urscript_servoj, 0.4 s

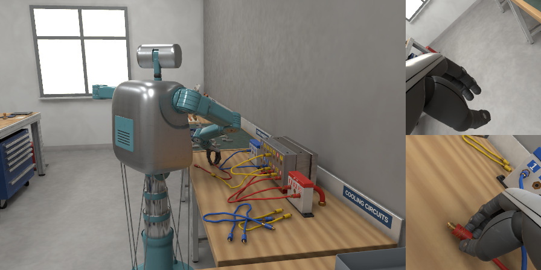R joints 70 5 -112 90 26 -80 121, 433 26 15, 4 9 -99, 97 -23 2, 10, tips 15 35 124, 21 61 125, 5 58 125. L joints 95 109 -96 141 50 -95 101, 274 505 238, 0 0 -100, -34 -94 0, 28, tips 15 -25 124, 21 -68 125, 4 -69 125. Torso joints 401. Base. Camera -826 -1318 622, 64 73 -23, 75 -66 -1
servoj([1.2225, 0.0793, -1.9528, 1.5697, 0.4579, -1.3898, 2.1160]) # right
rq_move(228) # right
set_thumb([0.015, 0.035, 0.124]) # right
set_index([0.021, 0.061, 0.125]) # right
set_middle([0.005, 0.058, 0.125]) # right
servoj([1.6585, 1.8978, -1.6727, 2.4574, 0.8701, -1.6602, 1.7663]) # left
rq_move(180) # left
set_thumb([0.015, -0.025, 0.124]) # left
set_index([0.021, -0.068, 0.125]) # left
set_middle([0.004, -0.069, 0.125]) # left
set_torso([0.401])
set_base([0.000, 0.000, 0.0000])

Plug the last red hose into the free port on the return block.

servoj([1.2147, 0.0784, -1.9554, 1.5572, 0.4542, -1.3791, 2.1145]) # right
rq_move(255) # right
set_thumb([0.020, 0.074, 0.104]) # right
set_index([0.020, 0.034, 0.112]) # right
set_middle([0.005, 0.046, 0.118]) # right
servoj([1.6586, 1.8955, -1.6727, 2.4552, 0.8707, -1.6605, 1.7662]) # left
set_thumb([0.015, -0.025, 0.125]) # left
set_index([0.021, -0.069, 0.125]) # left
set_base([0.000, 0.000, -0.0001])
